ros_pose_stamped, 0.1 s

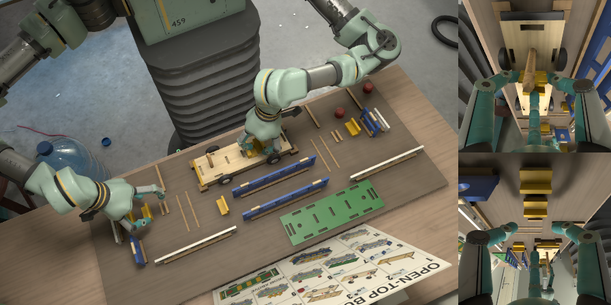R 423 -287 91, 0 43 -90, -87 45 21, 64, tips 0 -40 147, 35 20 146, -35 20 146. L 379 33 77, -3 -19 -98, 87 47 -12, 38, tips 0 29 146, 29 -17 147, -16 -10 143. Base. Camera 781 -132 914, -44 9 -89, 38 92 -9
right_pose: {position: {x: 0.4229, y: -0.2873, z: 0.0910}, orientation: {x: -0.487, y: 0.845, z: 0.192, w: 0.112}}
right_gripper: {position: 0.0642}
right_thumb: {thumb_x: 0.0000, thumb_y: -0.0399, thumb_z: 0.1467}
right_index: {index_x: 0.0346, index_y: 0.0203, index_z: 0.1464}
right_middle: {middle_x: -0.0348, middle_y: 0.0203, middle_z: 0.1465}
left_pose: {position: {x: 0.3787, y: 0.0326, z: 0.0767}, orientation: {x: 0.506, y: 0.857, z: -0.090, w: 0.036}}
left_gripper: {position: 0.0385}
left_thumb: {thumb_x: 0.0000, thumb_y: 0.0290, thumb_z: 0.1463}
left_index: {index_x: 0.0292, index_y: -0.0174, index_z: 0.1467}
left_middle: {middle_x: -0.0161, middle_y: -0.0096, middle_z: 0.1430}
base: {forward: 0.0000, left: 0.0000, turn_left: 0.000}

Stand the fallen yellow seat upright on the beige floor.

right_pose: {position: {x: 0.4235, y: -0.2874, z: 0.0908}, orientation: {x: -0.487, y: 0.845, z: 0.192, w: 0.112}}
right_gripper: {position: 0.0646}
right_thumb: {thumb_x: 0.0000, thumb_y: -0.0402, thumb_z: 0.1466}
right_index: {index_x: 0.0349, index_y: 0.0205, index_z: 0.1461}
left_pose: {position: {x: 0.3789, y: 0.0319, z: 0.0815}, orientation: {x: 0.506, y: 0.857, z: -0.090, w: 0.034}}
left_gripper: {position: 0.0252}
left_thumb: {thumb_x: 0.0000, thumb_y: 0.0215, thumb_z: 0.1444}
left_index: {index_x: 0.0211, index_y: -0.0064, index_z: 0.1436}
left_middle: {middle_x: -0.0189, middle_y: -0.0115, middle_z: 0.1448}
